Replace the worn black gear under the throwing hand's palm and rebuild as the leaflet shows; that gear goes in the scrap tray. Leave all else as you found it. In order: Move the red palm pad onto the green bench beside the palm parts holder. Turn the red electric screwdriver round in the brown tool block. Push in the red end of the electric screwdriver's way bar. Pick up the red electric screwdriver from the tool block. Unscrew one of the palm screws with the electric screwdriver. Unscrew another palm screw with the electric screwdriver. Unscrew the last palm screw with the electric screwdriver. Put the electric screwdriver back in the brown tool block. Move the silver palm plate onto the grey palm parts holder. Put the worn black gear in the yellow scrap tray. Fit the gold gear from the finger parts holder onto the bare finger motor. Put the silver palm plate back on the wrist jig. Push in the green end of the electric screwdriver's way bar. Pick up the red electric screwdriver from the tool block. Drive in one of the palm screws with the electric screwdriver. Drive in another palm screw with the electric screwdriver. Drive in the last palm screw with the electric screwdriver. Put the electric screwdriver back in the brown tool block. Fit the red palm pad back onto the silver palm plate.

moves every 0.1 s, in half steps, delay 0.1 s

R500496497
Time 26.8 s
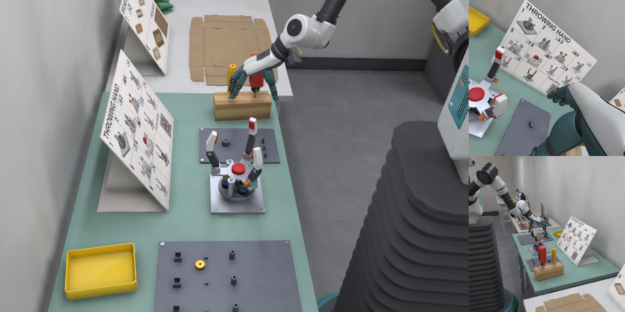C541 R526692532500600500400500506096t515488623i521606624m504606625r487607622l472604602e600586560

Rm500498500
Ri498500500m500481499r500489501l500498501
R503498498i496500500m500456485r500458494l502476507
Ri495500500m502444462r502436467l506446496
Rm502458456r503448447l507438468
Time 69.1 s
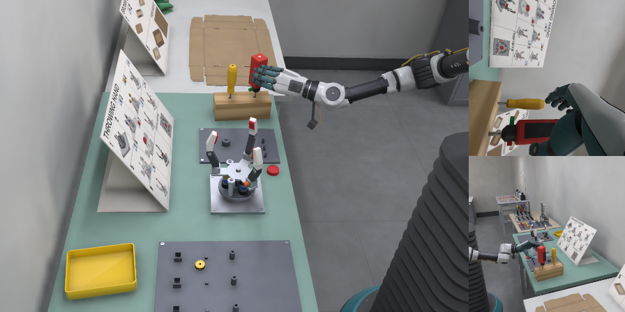C541 R537711584442528577422453458073t515505624i521592626m504593625r487593622l473586610e661691570

R474448494445536506500t500508500i500498500m499500500r500496500
R480450500444536504500t500503500i500495500m500497500r500496500l499504498
R485452503444536501500t500505500i500496500m500498500l499502498
R489454508442536498500t501511499i500492500m500494500
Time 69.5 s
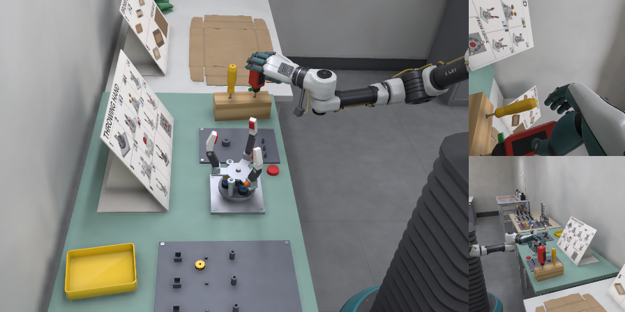C541 R532702583460557572419441501058t515512624i521585625m504585625r487584622l473583611e649698559

R491456511442536495500t500502500i500499500m500499500
R495456516442536492500t500497500i500499500m500499500
R497458520444534491500
R499462526445534488500
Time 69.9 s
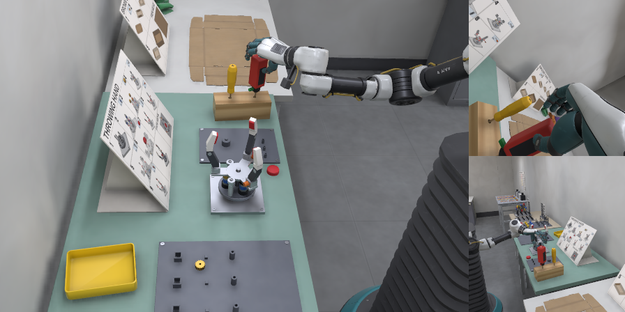C541 R531697585475579555421450536052t515516624i521582625m504583625r487583622l472585609e639695557

R500466530445534488500
R502472536442534488500
R503478538445532488500
R505484534453526490500
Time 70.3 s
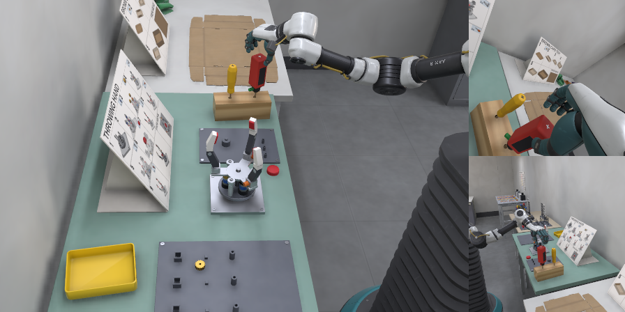C541 R531692590491596525430475567056t515512624i521582625m504583625r487583622l472585609e626686558

R504488526462520493500
R505490514479512495500
hold
hold
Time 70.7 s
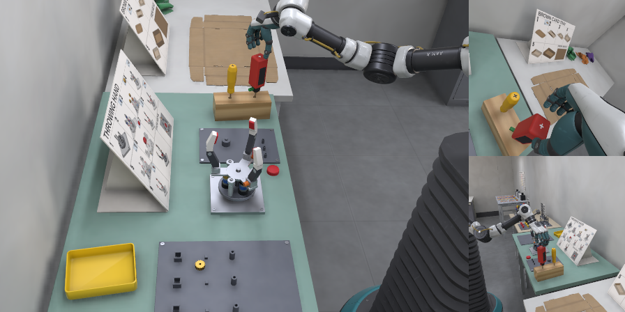C541 R531690594498600500440499580056t515512624i521582625m504583625r487583622l472585609e619677559

R502496499501500502500
R502496499
hold
R503510500
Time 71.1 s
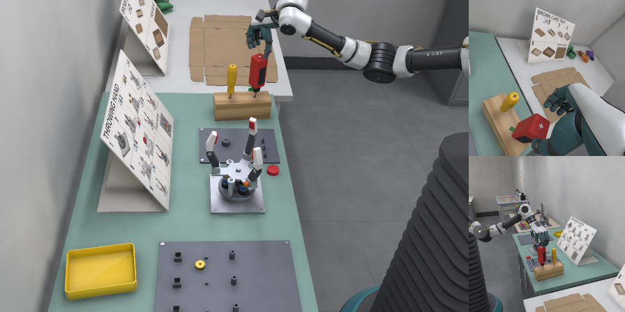C541 R531690594498600500440499580056t515512624i521582625m504583625r487583622l472585609e619677558

R503536500
R506568501
R504592499
R504590499
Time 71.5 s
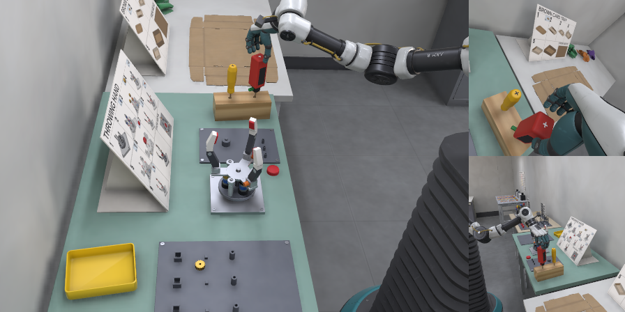C541 R531697595498600500440499580056t515512624i521582625m504583625r487583622l472585609e621679559

R503570498
R503540498
hold
R502502499
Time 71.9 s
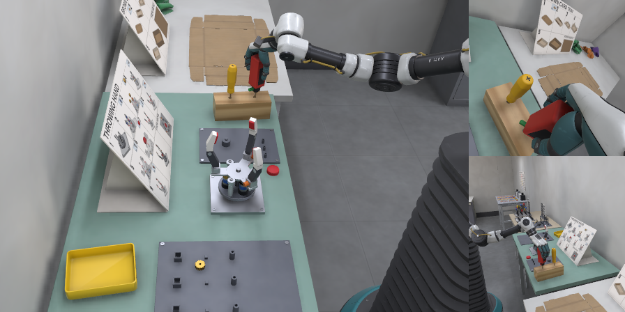C541 R532711595498600500440499580056t515512624i521582625m504583625r487583622l472585609e625684558

hold
hold
Rt500505500i500495500m500495500r500495500l500494500
hold
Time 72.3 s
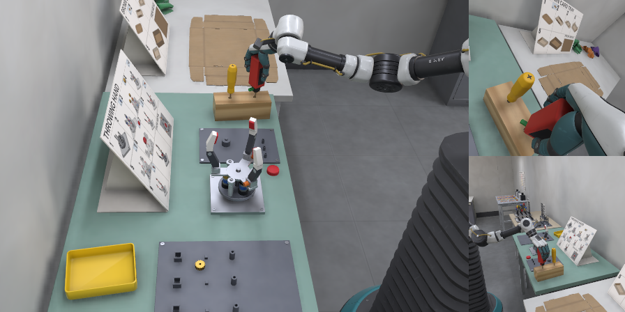C541 R532712595498600500440499580054t515512624i521581625m504582625r487582622l472584609e624684557

Rt500505500i500495500m500495500r500495500l500494500
Rt500504500i500495500m500495500r500494500l500494500
Rt500504500i500495500m500495500r500494500l500494500
Rt500504500i500495500m500495500r500494500l500494500
